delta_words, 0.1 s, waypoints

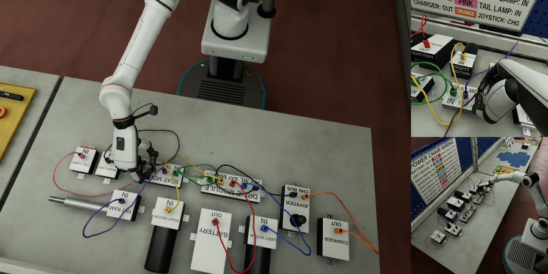R -175 873 232, 40 91 -13, -31 0 -95, 0, tips 25 52 154, 26 80 155, 9 63 95, -14 57 86, -30 57 79. Base. Camera 1790, 1 93 37, 100 -1 0

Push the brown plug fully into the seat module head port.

R left 1 tipaway 0 open 14t499489501i498511501m500499508r499501506l501499506 B500500500
